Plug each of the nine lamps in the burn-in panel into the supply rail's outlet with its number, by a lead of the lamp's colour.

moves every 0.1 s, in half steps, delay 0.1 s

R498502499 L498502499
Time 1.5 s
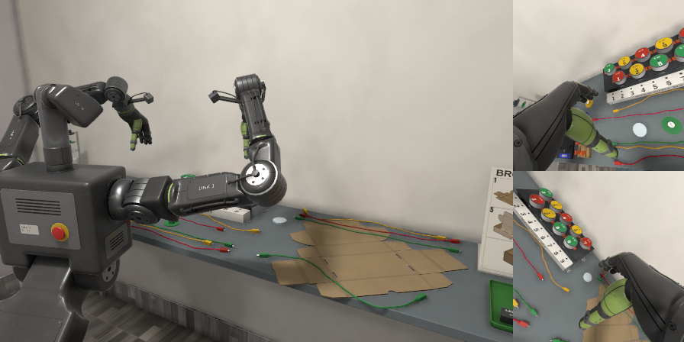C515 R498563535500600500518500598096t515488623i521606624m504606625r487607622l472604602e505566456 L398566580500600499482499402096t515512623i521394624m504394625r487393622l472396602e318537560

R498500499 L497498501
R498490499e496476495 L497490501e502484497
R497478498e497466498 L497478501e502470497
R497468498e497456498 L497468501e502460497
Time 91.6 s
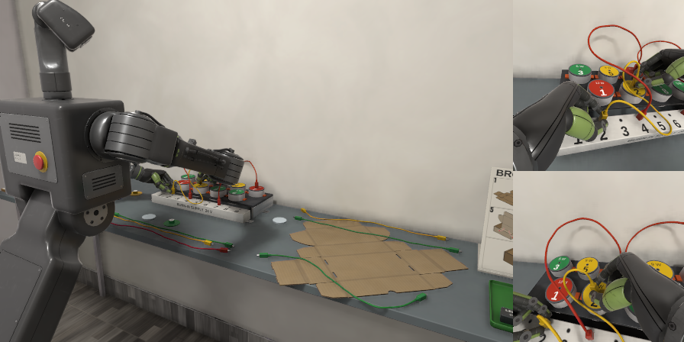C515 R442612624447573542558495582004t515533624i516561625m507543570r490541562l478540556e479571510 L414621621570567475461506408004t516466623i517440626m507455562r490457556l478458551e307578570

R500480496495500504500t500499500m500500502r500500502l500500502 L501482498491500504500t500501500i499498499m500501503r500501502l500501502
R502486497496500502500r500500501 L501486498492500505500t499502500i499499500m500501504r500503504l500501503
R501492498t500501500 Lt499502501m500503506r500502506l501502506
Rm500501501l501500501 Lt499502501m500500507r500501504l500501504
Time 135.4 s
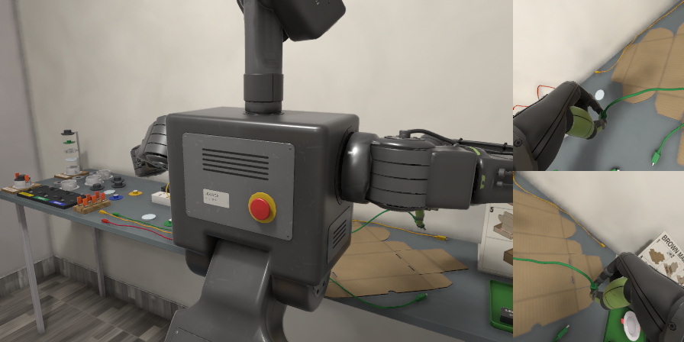C515 R603593472501600501550499587000t514536624i516557626m507545563r490543556l478542551e634544385 L512593524500600501450501413000t514463624i517442625m507455562r490457556l478459551e425564505

R477486476504500512500t503516494i503483494 L481486474492500490500t503485495
R489496488t502511496i502488496 L491496487t503490497i501510496
Rt502508497i501492497 Lt502494499i500507498
Rt502508498r499500501 Lt502493498m500500501
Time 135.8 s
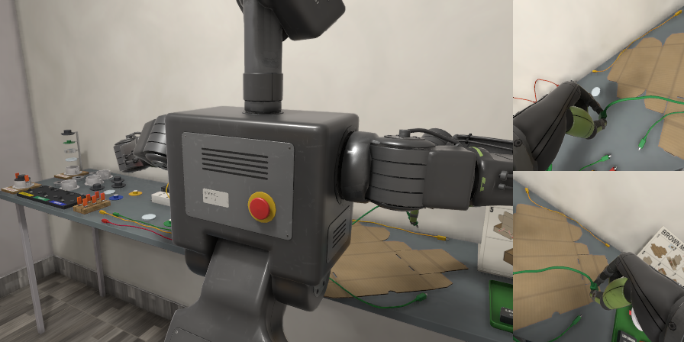C515 R598589466492600505550500587000t514536624i516558626m507545563r490543556l478542551e634543379 L508589517507600496450500413000t515463624i517442625m507455562r490457556l478459551e417560502

hold
Rm500500501 L499500497 B500501500
B500505500
B500512500
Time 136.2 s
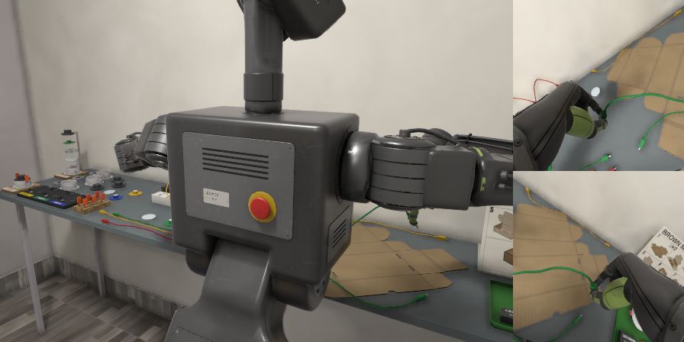C515 R598589467492600504550500587001t515536625i516558626m507545563r489543556l478542551e634543379 L509589518507600496450500413000t515463624i516441626m507455563r490457556l478459551e417560502

B500520500
L491504504499500497500 B500529500
B500536500
B500542500
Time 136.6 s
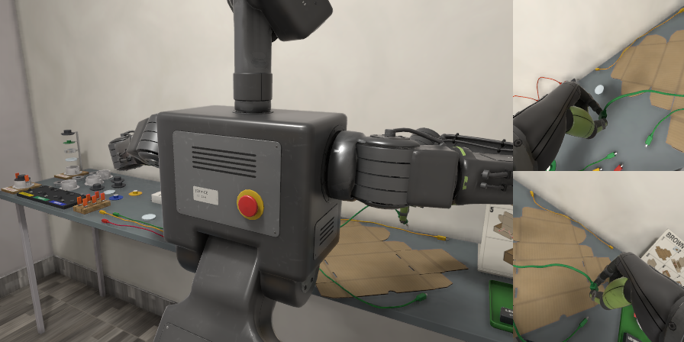C515 R591589470492600504550500587001t515536625i516558626m507545564r489543556l478542551e627543383 L502589521507600496450500413000t515463624i516441626m507455563r490457556l478459551e409560506

B500548500
B500553500
Lt500493498 B500557500
L498502499 B500560500
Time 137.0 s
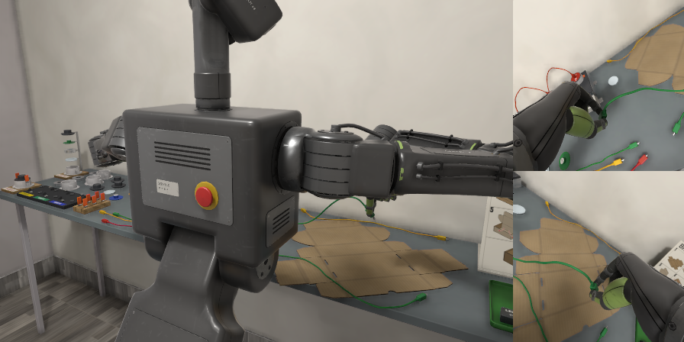C515 R573589481492600504550500587001t515536625i516558626m507545564r489543556l478542551e609543394 L483589532508600496450500413000t515463624i516441626m507455563r490457556l478459551e391560517

B500562500
B501563499
L498502499 B501564499
B500563500
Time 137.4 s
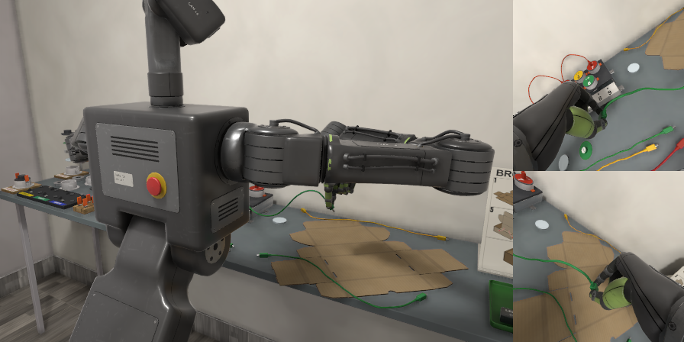C515 R549589495492600504550500587001t515536625i516558626m507545564r489543556l478542551e585543407 L460589546508600495450500413001t515463624i516441626m507455563r490457556l478459551e368560531

B500560500
B500557500
B500553500
B500548500
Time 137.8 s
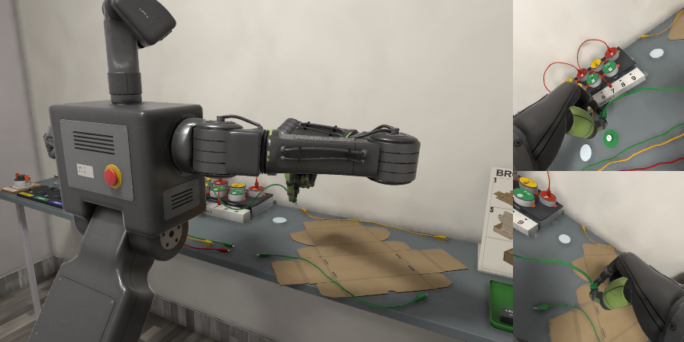C515 R525589509493600504550500587001t515536625i516558626m507545564r489543556l478542551e562543421 L436589560508600495450500413001t515463624i516441626m507455563r490457556l478459551e345560544

B500543500
B500537500
B500529500
B500521500
